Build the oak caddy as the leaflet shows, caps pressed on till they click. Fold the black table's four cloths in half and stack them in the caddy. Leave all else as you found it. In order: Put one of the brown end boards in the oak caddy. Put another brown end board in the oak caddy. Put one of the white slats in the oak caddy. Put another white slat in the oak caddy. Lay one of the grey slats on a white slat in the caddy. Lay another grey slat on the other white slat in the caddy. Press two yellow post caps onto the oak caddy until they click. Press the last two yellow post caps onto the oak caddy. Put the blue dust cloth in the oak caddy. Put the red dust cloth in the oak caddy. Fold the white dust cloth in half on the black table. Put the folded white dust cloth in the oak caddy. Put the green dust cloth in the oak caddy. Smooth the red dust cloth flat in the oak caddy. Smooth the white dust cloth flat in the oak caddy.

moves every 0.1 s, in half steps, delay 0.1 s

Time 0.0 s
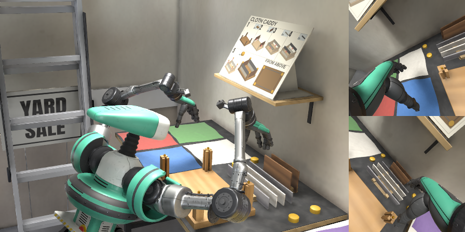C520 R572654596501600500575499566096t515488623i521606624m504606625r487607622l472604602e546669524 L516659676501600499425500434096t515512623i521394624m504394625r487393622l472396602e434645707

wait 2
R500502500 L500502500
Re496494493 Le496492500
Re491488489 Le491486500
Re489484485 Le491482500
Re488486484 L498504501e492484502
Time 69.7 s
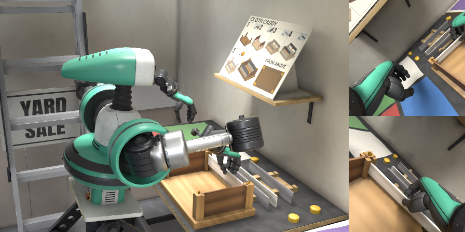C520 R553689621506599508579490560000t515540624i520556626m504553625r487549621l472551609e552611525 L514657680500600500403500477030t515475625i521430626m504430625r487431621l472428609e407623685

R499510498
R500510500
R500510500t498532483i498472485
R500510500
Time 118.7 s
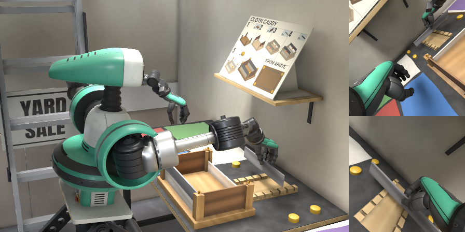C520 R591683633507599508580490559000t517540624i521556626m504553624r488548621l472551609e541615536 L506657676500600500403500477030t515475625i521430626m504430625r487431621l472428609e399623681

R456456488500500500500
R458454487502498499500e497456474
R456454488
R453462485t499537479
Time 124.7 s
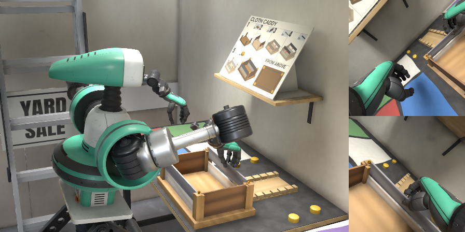C520 R553682621507599512578487562000t515540624i521556626m504553625r487548621l472551609e542603521 L506657676500600500403500477030t515475625i521430626m504430625r487431621l472428609e399623681

R499510498
R498510501
R498510501
R499510498
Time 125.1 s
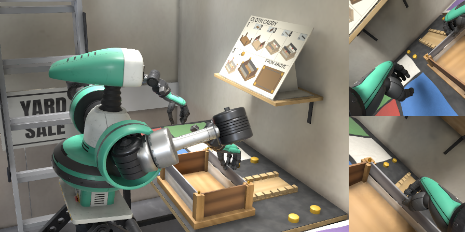C520 R553684621507599513578487562000t515540624i521556626m504553625r487548621l472551609e542604522 L506657676500600500403500477030t515475625i521430626m504430625r487431621l472428609e399623681

R499510498
R500500500
hold
R500500500
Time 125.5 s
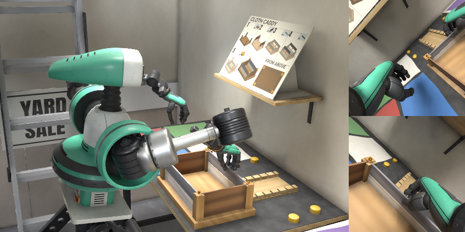C520 R553685621507599512578487562000t515540624i521556626m504553625r487548621l472551609e542605522 L506657676501600500403501477030t515475625i521430626m504430625r487431621l472428609e399623681

hold
hold
hold
Rt496529485i498478489r501496498
Rt496527487i498481491m501495497
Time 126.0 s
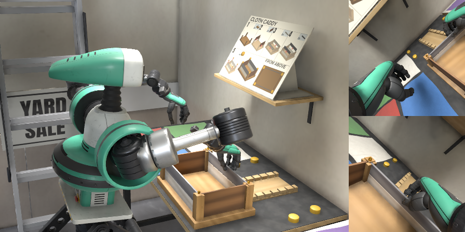C520 R553685621507599512578487562000t515540624i521556626m504553625r487548621l472551609e542604522 L506657676500600500403500477030t515475625i521430626m504430625r487431621l472428609e399623681

Rt494510497i500502501m500507502r502491492l502498498
Rt494479503i502526503m500526505r504485475l508489489
Rt497454500i505540501m501545502r504487457l510484469
Rt502460500i503537499m503545499r504490453l504490457
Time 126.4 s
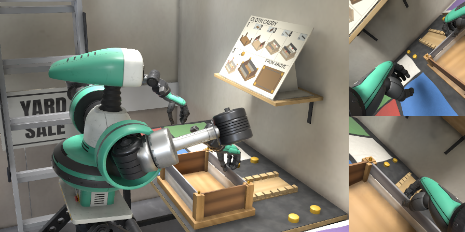C520 R554685621507599512577487562024t511531627i520570629m504569628r488546613l479543602e542605522 L506657676500600500403500477030t515475625i521430626m504430625r487431621l472428609e399623681

Rt505469496i502521497r502496460l499499466
Rt504484496i502513496m502512497r499503483
Rl499502496
Rm500501499
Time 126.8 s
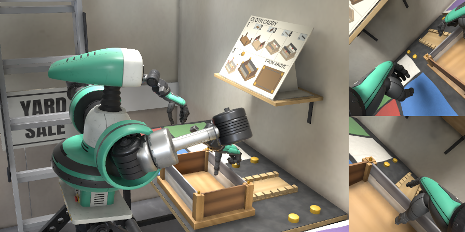C520 R553685620507599513577487562096t515491624i523600626m507606626r490540568l479537562e542604522 L505657676501600500403501477030t515475625i521430626m504430625r487431621l472428609e399623681

Rt500498500l500501499
hold
hold
Rl500501499 Lt499501500i500498500
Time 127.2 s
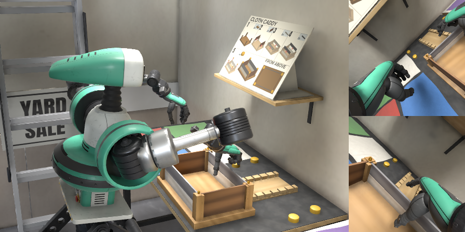C520 R553685621507599512577487562096t515487623i523601626m507606625r490540567l479538561e542605522 L506657676500600500403500477030t515475625i521430626m504430625r487431621l472428609e399623681

Lt499509501i501490501m500494501r500505498l501501500
Lt499522501i502477501m501482502r501521485l503514495
Lt500531499i502473500m502471501r502527467l507530480
Lt501528497i502475497m502470499r503523454l506531462
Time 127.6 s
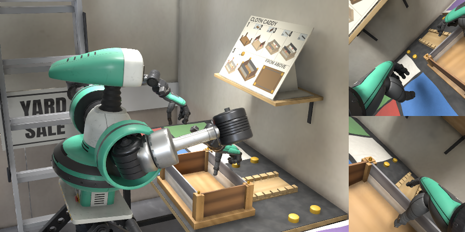C520 R553685621507599512577487562096t515488623i523601626m507606625r490540567l479539560e542605522 L506657676500600500403500477058t514490626i522414628m504419627r488445612l474437607e399623681

Lr501508463l504516461
Lm501491498r501502482l501503472
Ll500500490
Lr500500498
